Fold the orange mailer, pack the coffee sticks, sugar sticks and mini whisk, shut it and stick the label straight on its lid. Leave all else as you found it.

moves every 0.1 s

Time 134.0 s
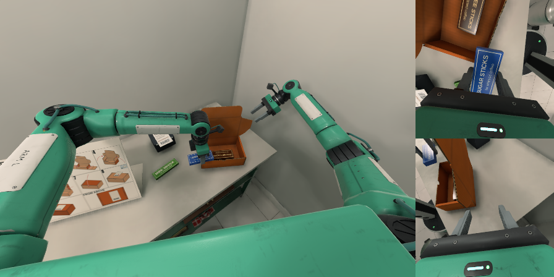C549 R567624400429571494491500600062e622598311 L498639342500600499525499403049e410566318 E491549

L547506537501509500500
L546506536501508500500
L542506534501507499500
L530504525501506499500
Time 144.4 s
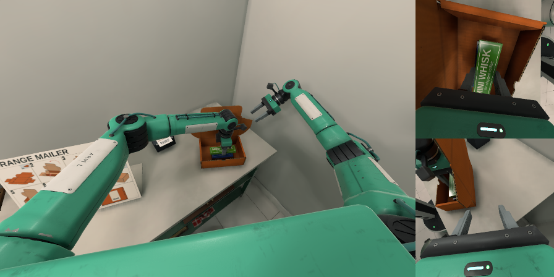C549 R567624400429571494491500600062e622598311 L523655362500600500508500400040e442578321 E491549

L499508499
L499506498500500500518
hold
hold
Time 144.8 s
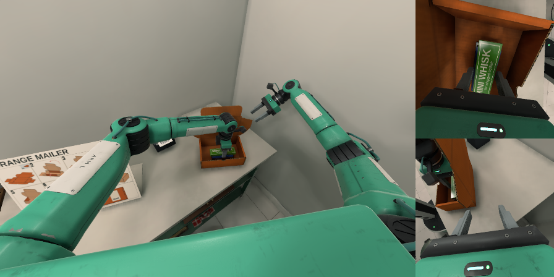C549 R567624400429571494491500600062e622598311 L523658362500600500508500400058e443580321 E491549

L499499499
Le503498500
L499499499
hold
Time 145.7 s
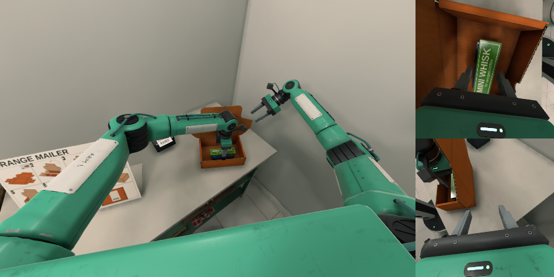C549 R567624400429571494491500600062e621598311 L523654362500600500509500400045e442577321 E491549

L485457497500500497500
L469461495501500493500e453482500
L455471493501500490500e436488494
L448477495501500486500e427497486
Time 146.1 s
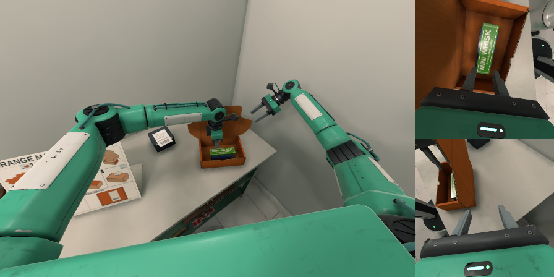C549 R566624400429570494491500600062e621598311 L511638361510600502509501400036e422569321 E491549

L448483497501500482500e426507478
L451487502501500478500
L455490507501500474500
L458491512502500472500
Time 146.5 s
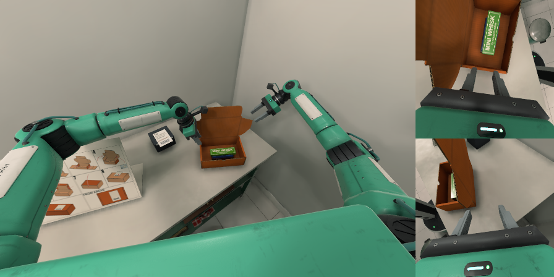C549 R567624400429571494491500600062e622598311 L490632362541591504509500400036e390575309 E491549

L459491516502500472500
L462490526502500478500
L467490533502500484500e493515489
L479492529501500491500e504506501
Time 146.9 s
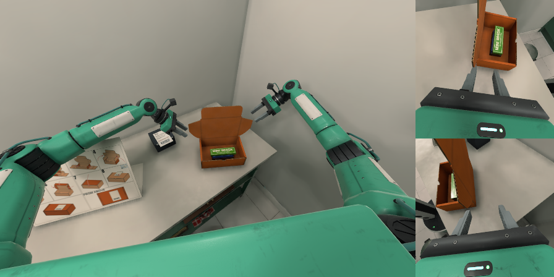C549 R567624400430571494491500600062e622598311 L474628373569573506509500400036e378585297 E491549

L489495520
L496497509
hold
L499499499
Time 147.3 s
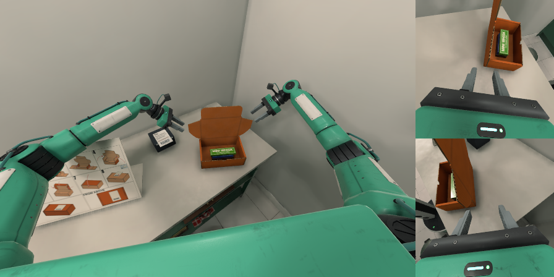C549 R567625400429571494491500600062e622598311 L471627379570571506509500400036e379585298 E491549

hold
R498499498 L502500499500500500490
R491498496 L519500499
R484496494501500500500 L537500499500500500488
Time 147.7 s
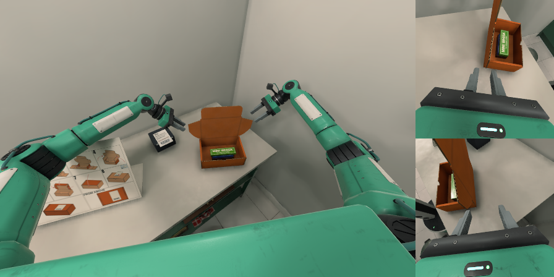C549 R566624399430571494492500600062e622599311 L474627379570571506509500400026e382586299 E491549

R482497494 L545500501e527501519
R485498494 L545499502e529498520
R491498496 L539499502
L531499501
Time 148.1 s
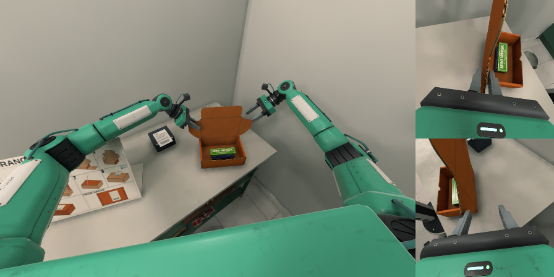C549 R559624397430571494491500600062e621600310 L493627380570571506509500400016e392586307 E491549

L517499500
L506498499501500500497
hold
hold
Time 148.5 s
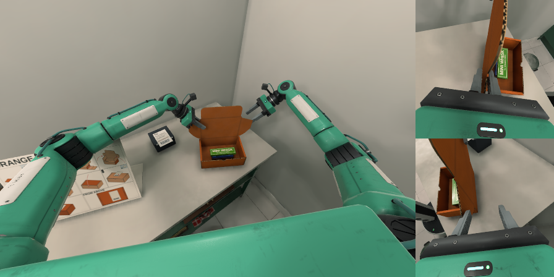C549 R559624397429571494491500600062e621600311 L498627380570571506509500400013e396586309 E491549

R499499498 L499499499500500500487
hold
R499499497
R498498487
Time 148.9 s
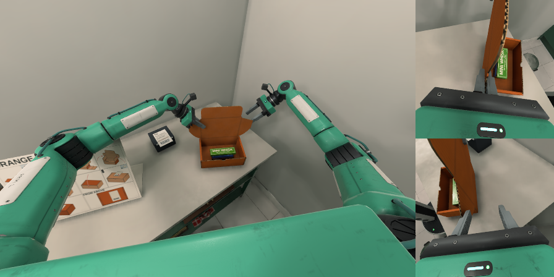C549 R559624397429571494491500600062e622600310 L498627381570571506509500400003e396586309 E491549

R497498476
R494498473
R489498474
R482499477
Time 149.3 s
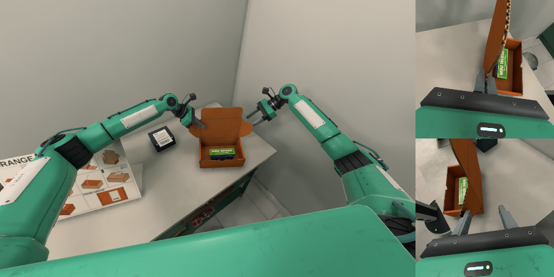C549 R557624387430571494492499600062e627602303 L498627380570571505507500400003e396586309 E491549

R477499480500500501493
R474499483
R474499487500500500484
R477499493
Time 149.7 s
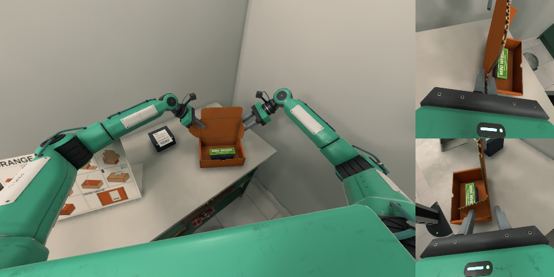C549 R547624380430571494491500600042e628605301 L498627381570571506508500400003e396586309 E491549

R481498499500500500481
R488498505
R492499506500500501476
R495499507
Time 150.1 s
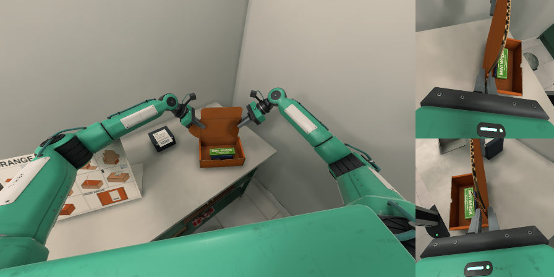C549 R542624382429571495492500600005e624606304 L498627380570571505507500400003e396586309 E491549

R496499505
R497499503
L502499498500500500516
hold
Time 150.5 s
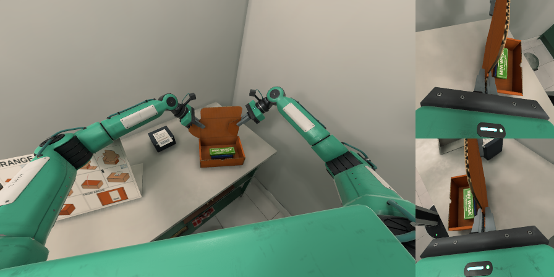C549 R542624384429571494491500600004e623606306 L498627381570571506508500400003e396586309 E491549

hold
hold
L496499498
L483499497
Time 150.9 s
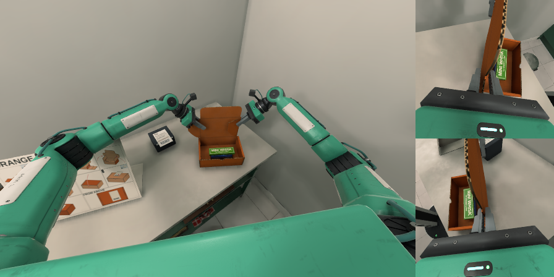C549 R541624384429570494491500600004e623606306 L498627381570571506508500400019e396586309 E491549

L468499496
L457499495e475500485
L453499496500500499522e474498484
R499499499 L454499502
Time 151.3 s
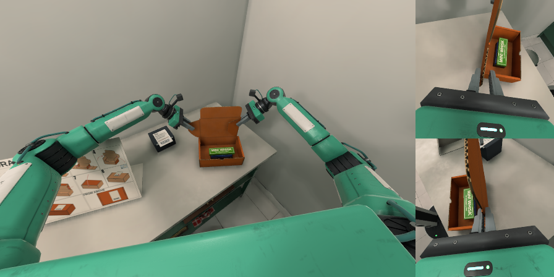C549 R541624384429570494491500600004e623606306 L481627379570571506509500400029e385586302 E491549

L460499510500500500533
L477500522
L494499531
L516499522
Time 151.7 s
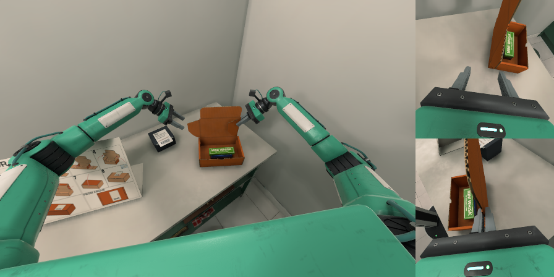C549 R542624384429570494491500600004e623606306 L470627389571570506508500400062e387586303 E491549

L529499506e521497514
L524499488
L515499475
L511499472
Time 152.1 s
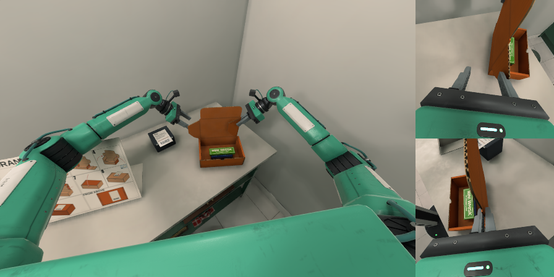C549 R541624383429570493490500600004e623606306 L479627386570571506509500400062e388585305 E491549

L515499475
L520499480
L524499484500500500493
L527499487e510499507
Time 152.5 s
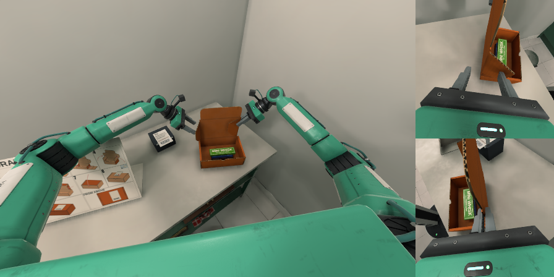C549 R542624384429570493490500599004e623606306 L488627377570571507509501400055e387586304 E491549

L526499490499500499487e513498509
L522499497
L517498503500500500481
L510499506
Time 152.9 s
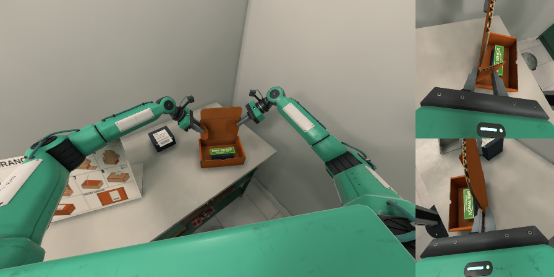C549 R542624384429571493490500599005e623606306 L496627377570571506509500400025e392585307 E491549

L506499506500501499490
L502499507500500499490
L500499506500500499492
L500499503500500500493
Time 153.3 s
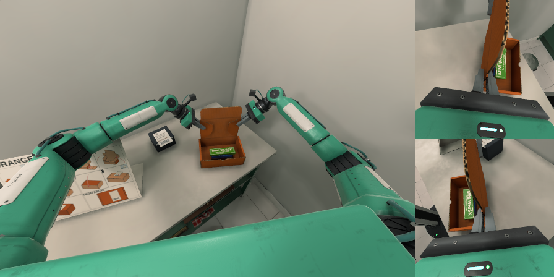C549 R542624384429570493491500600004e623606306 L498627380570571506509500400007e395586309 E491549

hold
hold
hold
R498500496504501500500 L500499496504500500500
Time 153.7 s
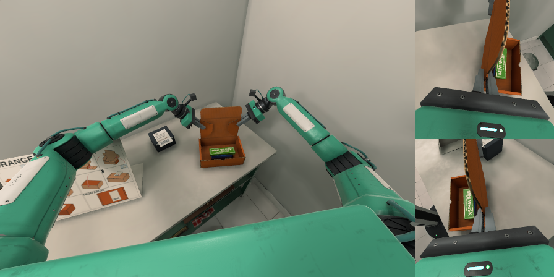C549 R542624384429570494491499600004e623606306 L498627380570571506508501400006e396586309 E491549

R498500493508501501500 L501500493508500500500
R499501488514501501500 L501501488513500501500
R499502484519501502500 L501503484518500501500
R500504481522500502500e524504468 L501505482521500501500
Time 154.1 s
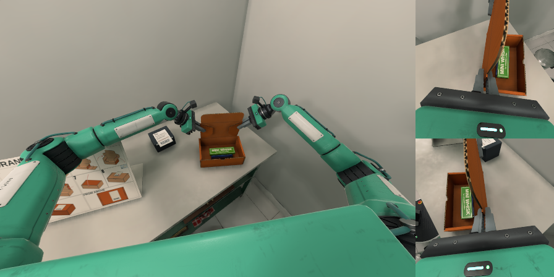C549 R542625378428569510491476597004e629608297 L498628375569569522508523403006e389586305 E491549

R500505481523500502500 L501507481523499501500
R500506481522501502500 L501508481523500502500
R500507482522501502500 L501510482522500502500
R500509483523500503500 L501511483522500501500
